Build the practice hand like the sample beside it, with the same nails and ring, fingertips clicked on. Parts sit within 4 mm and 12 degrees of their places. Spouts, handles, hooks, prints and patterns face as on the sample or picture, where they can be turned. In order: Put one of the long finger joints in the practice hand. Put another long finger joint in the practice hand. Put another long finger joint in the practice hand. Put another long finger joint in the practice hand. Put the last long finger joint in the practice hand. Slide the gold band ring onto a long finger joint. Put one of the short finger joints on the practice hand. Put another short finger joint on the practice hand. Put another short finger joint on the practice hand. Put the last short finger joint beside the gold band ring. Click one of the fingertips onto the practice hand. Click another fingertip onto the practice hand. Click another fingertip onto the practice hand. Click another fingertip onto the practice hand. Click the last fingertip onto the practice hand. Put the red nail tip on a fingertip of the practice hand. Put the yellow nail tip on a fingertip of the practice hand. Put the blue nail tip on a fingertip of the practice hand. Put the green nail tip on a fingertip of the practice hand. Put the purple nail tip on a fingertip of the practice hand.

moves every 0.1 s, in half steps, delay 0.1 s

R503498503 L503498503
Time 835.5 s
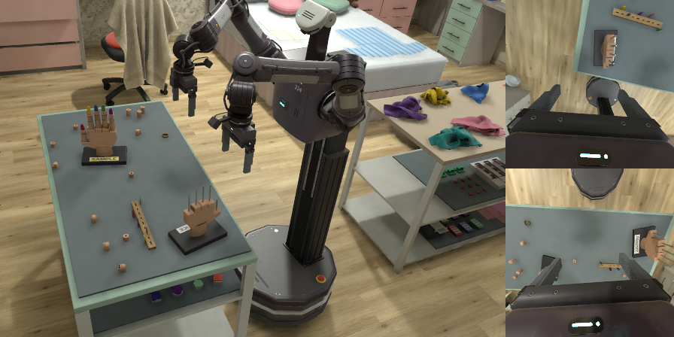C536 R461703608500600500555500416110e495630678 L509700530500600500445500584110e582632552

R502494504 L503494503
R500480503e498484493 L500480503e490484502
R501464501e498466493 L500464503e492466501
R503452503e499458492 L502452504e490458502
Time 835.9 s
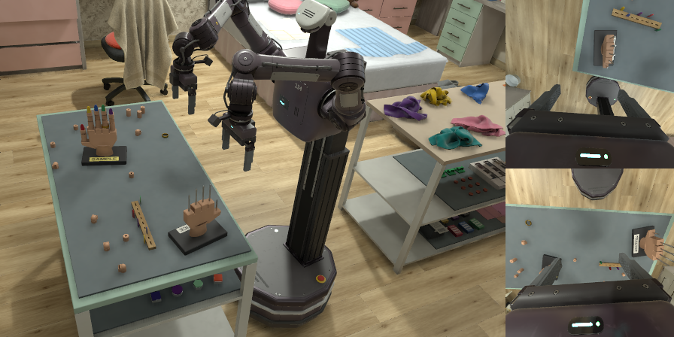C536 R461698608500600500555500416110e496626678 L509695530500600500445500584110e582628552

R503448505e504458490 L504448504e489458506
R503454503e502460491 L503452503e490460505
R501460501e499462492 L501458501e490462502
R500466503e495466493 L501464501e491464498
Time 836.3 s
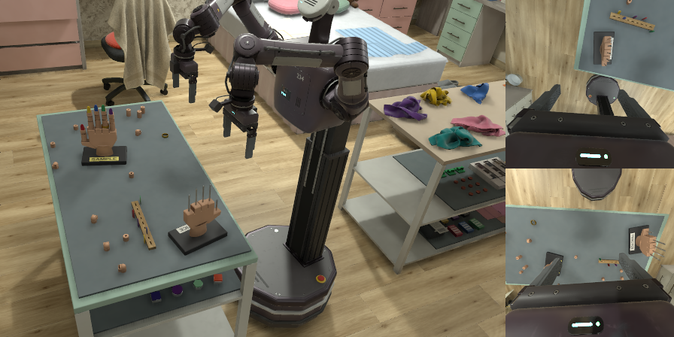C536 R461688608500600500555500416110e496616678 L509685530500600500445500584110e582618553

R500476503e490472496 L500478503e494472495
Re493488496
R503500503
L503498503
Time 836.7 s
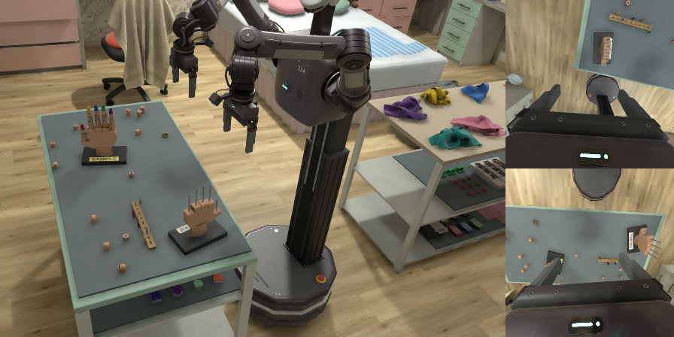C536 R461685608500600500555500416110e495612678 L509683530500600500445500584110e582614552

hold
hold
R473518527500492500460
R444540552500486500460
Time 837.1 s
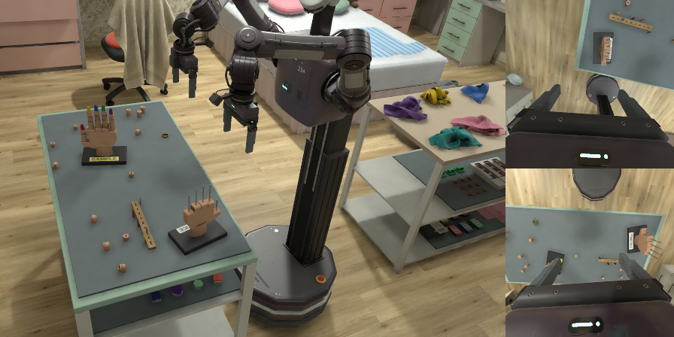C536 R459687610500600500557500418110e494613679 L509682530500600500445500584110e582614552

R425554567500482500460
R420562576500478500500
R421564580499476501500
R426564581499476501460e456546538
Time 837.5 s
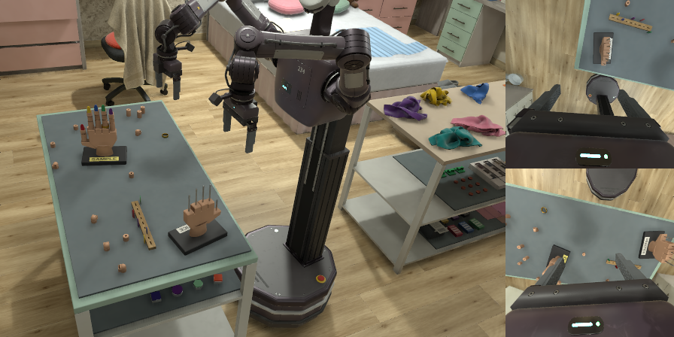C536 R441700625500600500569500428083e486619688 L508682530500600500445500584110e582614552

R429564584499478501460e453554538
R430566585500478500469e458556535
R433566585501476501500e462556533
R437568589501476501500e467558532
